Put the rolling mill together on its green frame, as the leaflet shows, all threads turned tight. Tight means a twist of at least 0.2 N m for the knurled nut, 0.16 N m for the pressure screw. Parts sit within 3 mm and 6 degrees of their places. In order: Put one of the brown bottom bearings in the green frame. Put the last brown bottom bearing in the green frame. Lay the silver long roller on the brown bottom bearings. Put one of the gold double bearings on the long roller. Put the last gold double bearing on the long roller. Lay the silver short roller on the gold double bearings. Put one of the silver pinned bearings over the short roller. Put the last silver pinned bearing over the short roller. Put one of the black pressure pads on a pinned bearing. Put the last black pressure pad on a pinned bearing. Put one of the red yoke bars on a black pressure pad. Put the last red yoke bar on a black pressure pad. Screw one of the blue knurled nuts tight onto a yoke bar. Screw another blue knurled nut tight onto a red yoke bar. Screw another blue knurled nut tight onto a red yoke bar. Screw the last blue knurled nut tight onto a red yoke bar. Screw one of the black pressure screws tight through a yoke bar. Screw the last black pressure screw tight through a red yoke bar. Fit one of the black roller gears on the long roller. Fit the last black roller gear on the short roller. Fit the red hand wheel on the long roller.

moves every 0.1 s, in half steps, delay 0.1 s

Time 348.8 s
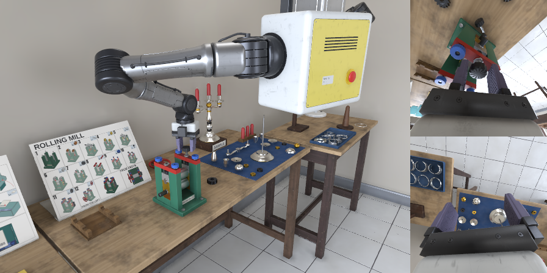C519 R629578610535593486464500407094e673482602 L480603512500600500599500483040e437521453

L500500500500392500500
L500500500500390500500e502510494
L500500500500392500500
L500500500500392500500
L500502500500392500500
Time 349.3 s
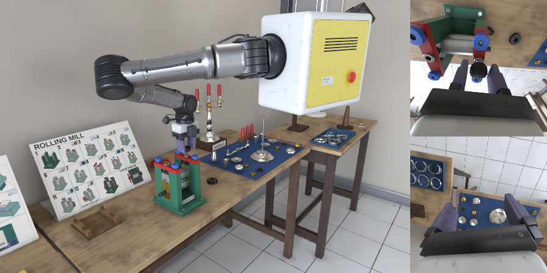C519 R629578610535593486464500407094e673483601 L480603513500600500566500575040e438524450

L500500500500392500500e501506496
L500500500500392500500
L500500500500392500500
L500500500500392500500
L500500500500392500500
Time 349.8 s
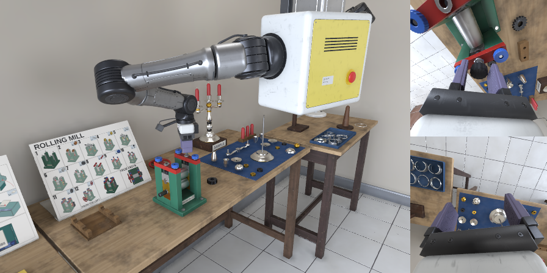C519 R629578610535593486464500407094e673483601 L480603512500600500469500595040e438527448

L500500500500392500500
L500500500500392500500e501506496
L500500500500392500500
L499500502500392500500
L500502500500392500500
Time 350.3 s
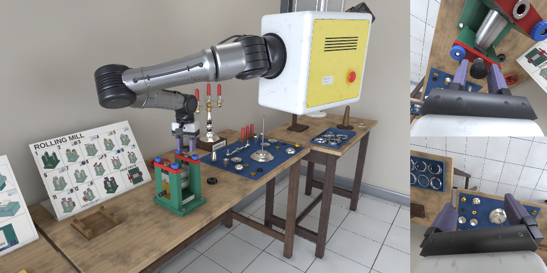C519 R629578610535593486464500407094e673482602 L480603513500600500403499523040e439530447

L500500500500392500500e501506496
L500500500500392500500
L500500500500392500500
L500500500501390498500
L500500500501392498500e502504499
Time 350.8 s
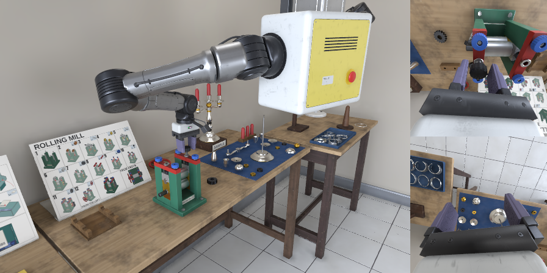C519 R629578610535593486464500407094e673482602 L480603513500600500430500429040e440533446

L500500500500392500500
L500500500500392500500
L501500498500390500500
L500500500500392500500
L500500500500416500500
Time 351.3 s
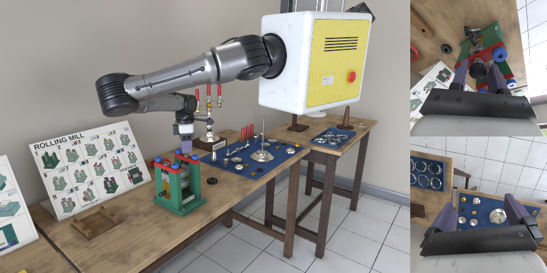C519 R629578610535593486464500407094e673483602 L480603512500600500525500403040e441535444

L500500500500460500500
L500500500500490500500
hold
L500500500500502500460
hold
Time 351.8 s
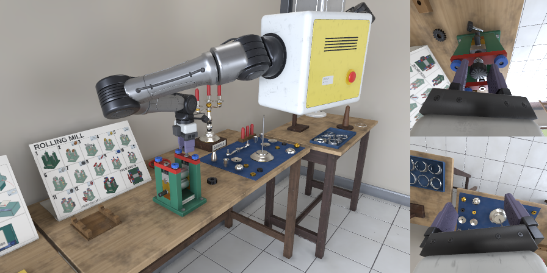C519 R629578610535593486464500407094e673483602 L480603513500600500552500414040e441537444

hold
hold
hold
hold
hold
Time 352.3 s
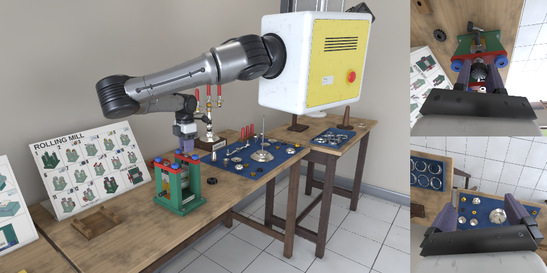C519 R629578610535593486464500407094e673483602 L480603513500600500551500414032e441537444

hold
L501500498500522500500e497490503
L501500498500562500500
L501500498500592500500
L501500498500600500500
L500500500500602500500
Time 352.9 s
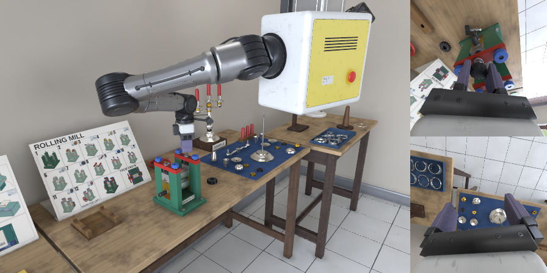C519 R629578610535593486464500407094e673482602 L480603513500600500513500401031e441535444

L501500498500602500500e498490508
L501500498500600500500
L501500498500600500500
L501500498500602500500
L501500498500602500500e498488508
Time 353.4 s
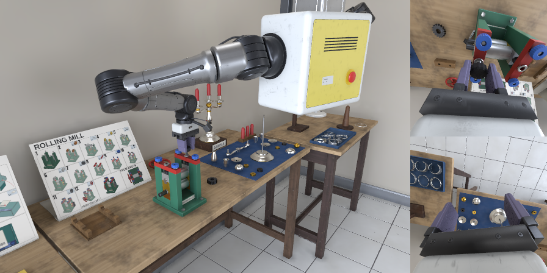C519 R629578610535593486464500407094e673483602 L480603513500600500426500432031e440533445

L501500498500602500500
L500500500500600500500
L501500498500600500500
L501500498500602500500
L500500500500604500500e496486507
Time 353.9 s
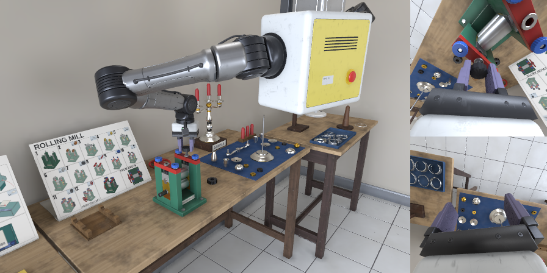C519 R629578610535593486464500407094e673482602 L480603513500600500402500520032e439531447

L502500501500604500500
L502500501500604500500
L502500501500604500500
L502500501500582500500
L502500501500542500500
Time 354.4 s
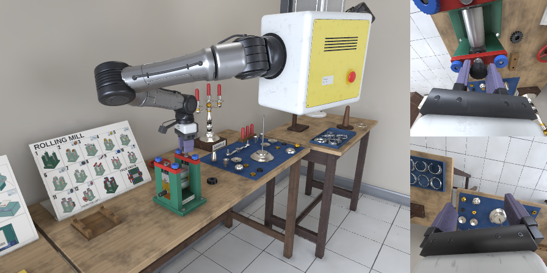C519 R629578610535593486464500407094e673482602 L480603513500600500459500591032e439528448

hold
hold
L501500498500504500511
hold
hold
hold
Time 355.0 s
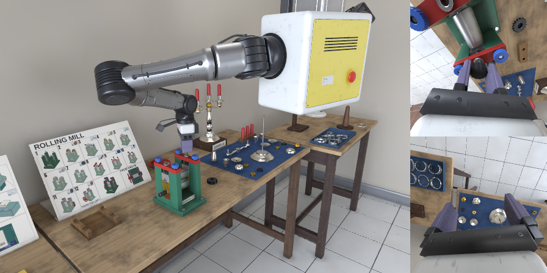C519 R629578610535593486464500407094e673483602 L480603513500600500476500597035e439528448

hold
L499500502
hold
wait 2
L500478500499498502500
L502456501499498504500
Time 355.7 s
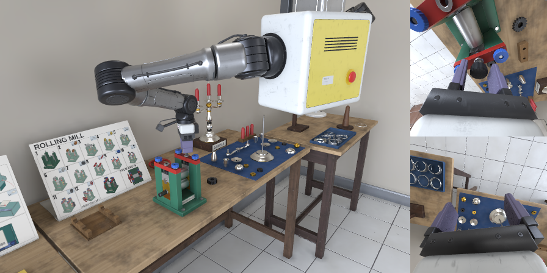C519 R629578610535593486464500407094e673483602 L480603513500600500477500597042e439528449

L516452509498496514500e495484532
L534468519496492526497
L548504529496490534500
L553540531496490534500
L550562530496490534500
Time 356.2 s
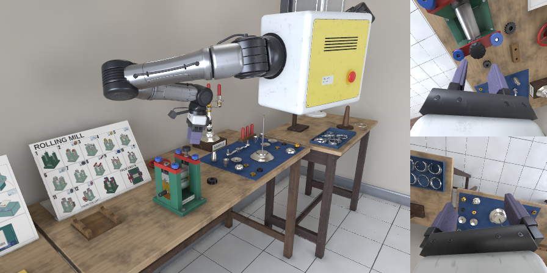C519 R629578610535593486464500407094e673482602 L488597517479598497471497596042e438528463

L542570527498490535496
L537572524498490535500
L531574522498490535500e560570593
L525576520500492535500e564568580
L518578518500492535500e564566563
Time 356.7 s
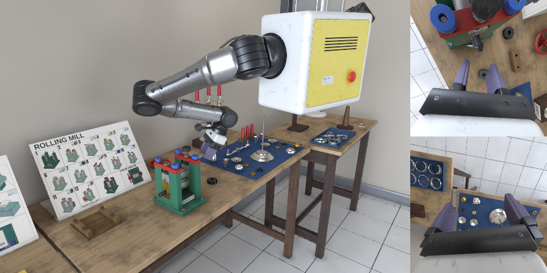C519 R629578610535593486464500407094e673482602 L498617524449585491464489593036e450548494

L507582512500492535500
L493580510500492534500
L476568503501494530500
L465554498503496526500
L468536496502498515500
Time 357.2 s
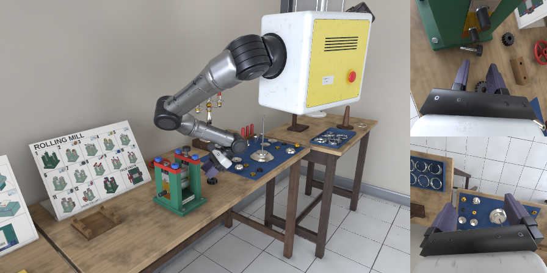C519 R629578610535593486464500407094e673482602 L496637527426565486463477590036e466564505

L478520497
L486510498
hold
hold
L500500500
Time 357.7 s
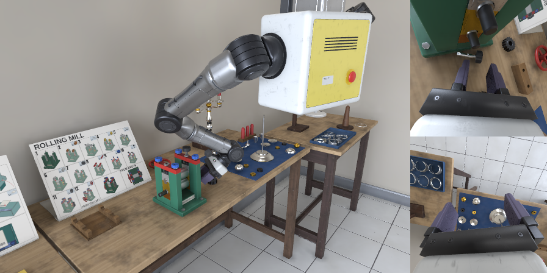C519 R629578610535593486464500407094e673482602 L492642526423562486464475590036e467566504

hold
hold
hold
L490508499
L475518499
L470522495
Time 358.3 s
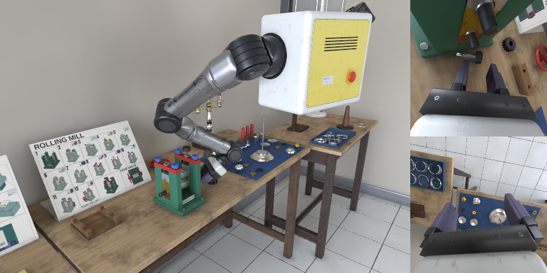C519 R629578610535593486464500407094e673482602 L490643526423562486464475590036e466566504

L473522494
L475522494
L474520496
L480514496
L494498500500500500500
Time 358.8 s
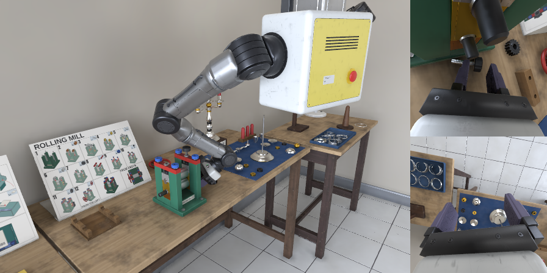C519 R629578610535593486464500407094e673482602 L485648526423563487464475590036e465566501

R496498501
hold
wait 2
L495498503500500500500
Le502492513
Le503484524
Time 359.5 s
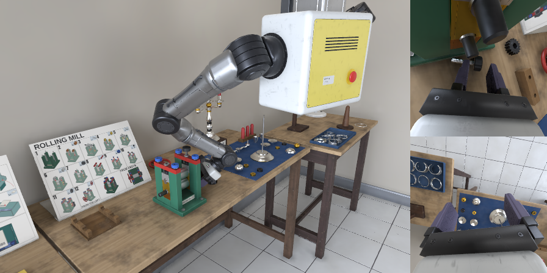C519 R629578610535593486464500407094e673482602 L485648526424564487464475590036e465566502

Le504480528
hold
hold
hold
hold
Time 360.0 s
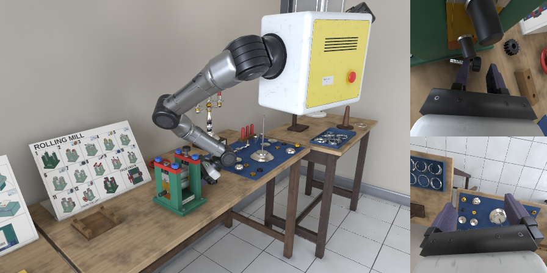C519 R629578610535593486464500407094e673482601 L485647526424564487464475590036e465563506

L500500500500500500508
hold
hold
hold
hold
hold
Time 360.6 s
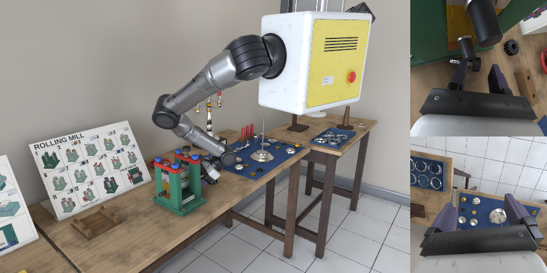C519 R629578610535593486464500407094e673482601 L485647526424563487464475590044e465563506

hold
L513490500
L529476500498498501500
L533474502
L527480502
L515488498499500502500
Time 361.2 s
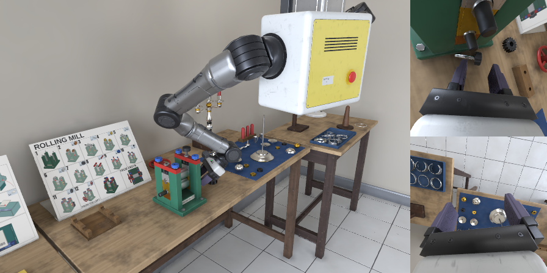C519 R629578610535593486464500407094e673482601 L490643526424563486463475590044e466563508

hold
hold
L500500500
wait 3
R500498500
R500494500e500492500 Le504496501
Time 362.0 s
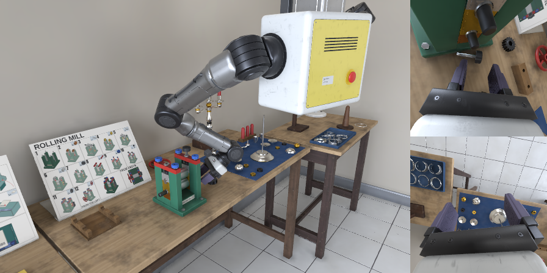C519 R629578610535593486464500407094e673482601 L491642526423562486463475590044e467563508

R500486500e500484500 L500502500e508492502
R500478500e500478500 Le512490502
R500472500e500472500 Le513488500
R500468500e500468500 Le515486498
R500466500e499464502 Le517484499
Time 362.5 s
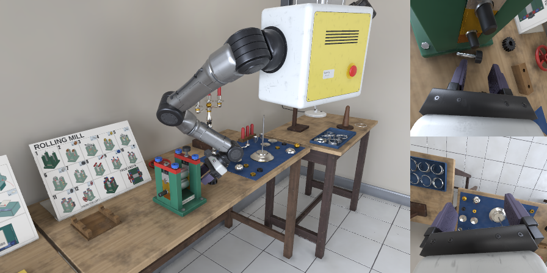C519 R629572610535593486464500407094e673478601 L491642526423562486463475590044e469561509

R500464500e499462502 Le519482499
R500460500e500460500 Le520482498
R500460500e500460500 Le520482498
R500462500e500460500 L500500500e521482498
R500464500e500462500 Le520484498
